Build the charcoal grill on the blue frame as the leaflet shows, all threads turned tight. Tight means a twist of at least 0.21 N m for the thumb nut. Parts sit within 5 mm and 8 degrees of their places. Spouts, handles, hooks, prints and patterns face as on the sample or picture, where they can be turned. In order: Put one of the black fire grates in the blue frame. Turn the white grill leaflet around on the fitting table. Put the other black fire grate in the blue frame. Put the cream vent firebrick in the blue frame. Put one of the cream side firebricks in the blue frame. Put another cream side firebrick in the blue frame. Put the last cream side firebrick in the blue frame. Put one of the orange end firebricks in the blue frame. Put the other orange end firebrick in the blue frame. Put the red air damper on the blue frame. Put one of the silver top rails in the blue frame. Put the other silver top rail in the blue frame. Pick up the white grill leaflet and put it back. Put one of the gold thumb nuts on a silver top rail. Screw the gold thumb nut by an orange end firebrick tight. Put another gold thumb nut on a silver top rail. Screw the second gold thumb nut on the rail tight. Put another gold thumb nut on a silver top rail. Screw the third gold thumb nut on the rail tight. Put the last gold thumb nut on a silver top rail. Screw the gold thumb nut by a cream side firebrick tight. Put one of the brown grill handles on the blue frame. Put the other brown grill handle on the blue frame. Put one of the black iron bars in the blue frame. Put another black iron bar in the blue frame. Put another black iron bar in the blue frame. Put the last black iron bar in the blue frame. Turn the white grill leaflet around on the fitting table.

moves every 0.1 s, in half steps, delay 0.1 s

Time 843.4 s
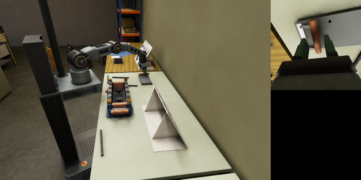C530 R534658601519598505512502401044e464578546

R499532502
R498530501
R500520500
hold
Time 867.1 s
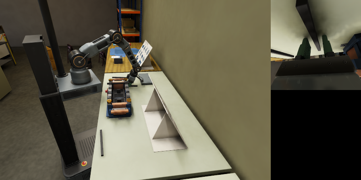C530 R491672552461592500500499400035e468555529

R500500500
R499500498500500500465
hold
hold
hold
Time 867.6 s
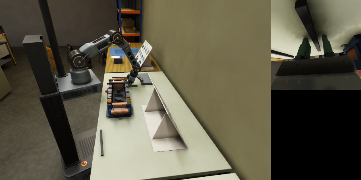C530 R491672552461592500500499400035e468555529

hold
hold
hold
hold
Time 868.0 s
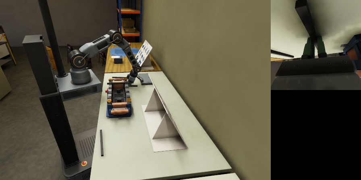C530 R491672552461592500500499400012e468555529

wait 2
R500484500
R500466500
R500440500
R499420496
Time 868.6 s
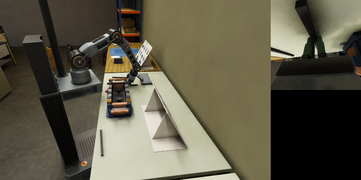C530 R492670552461592500500499400011e467553529

R498402492
R496394487
R495392476
R493398469500498500500
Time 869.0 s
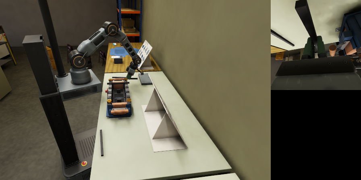C530 R491649551461592500500500400011e460539524

R490410461
R488424453499496502500
R485440442499496502500
R482454432500496500500
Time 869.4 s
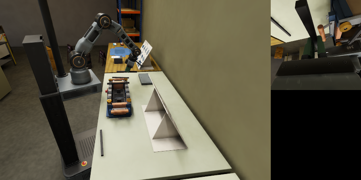C530 R489630543461592499501499400011e451526516

R479472425500496500500
R479488423500496500500
R478504415498494501500
R475514403498494501500
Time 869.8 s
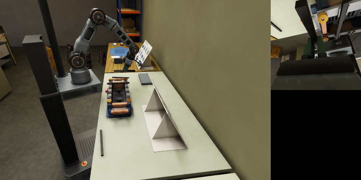C530 R485623528461592498504500400011e444520508

R473522397500494500500
R473526397500494500500
R476528407500494500500
R480528418498494501500
